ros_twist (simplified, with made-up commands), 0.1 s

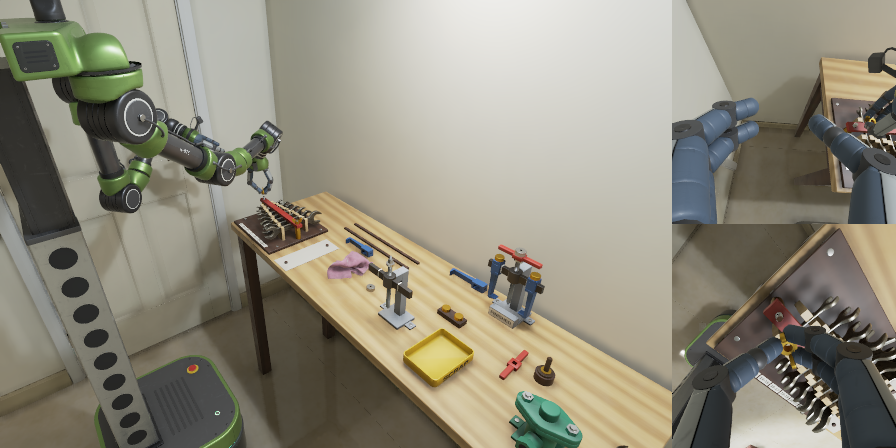R 580 150 973, 7 -5 -100, 81 -59 8, 3, tips 0 -10 144, 12 8 145, -12 13 145. L 497 344 1112, 82 0 -58, 0 -100 0, 45, tips 0 32 145, 12 -31 146, -12 -30 146. Base. Camera -75 -1245 1679, 51 70 -50, 80 -60 -2

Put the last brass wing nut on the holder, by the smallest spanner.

right_twist: {linear: {x: 0.010, y: 0.024, z: -0.010}, angular: {x: 0.00, y: 0.00, z: 0.00}}
right_gripper: {position: 0.000}
right_thumb: {thumb_x: 0.000, thumb_y: 0.000, thumb_z: 0.000}
right_index: {index_x: 0.000, index_y: 0.000, index_z: 0.000}
right_middle: {middle_x: 0.000, middle_y: 0.000, middle_z: 0.000}
left_twist: {linear: {x: 0.000, y: 0.000, z: 0.000}, angular: {x: 0.00, y: 0.00, z: 0.00}}
left_gripper: {position: 0.045}
left_thumb: {thumb_x: 0.000, thumb_y: 0.000, thumb_z: 0.000}
left_index: {index_x: 0.000, index_y: 0.000, index_z: 0.000}
left_middle: {middle_x: 0.000, middle_y: 0.000, middle_z: 0.000}
cmd_vel: {linear: {x: 0.000, y: 0.000}, angular: {z: 0.00}}
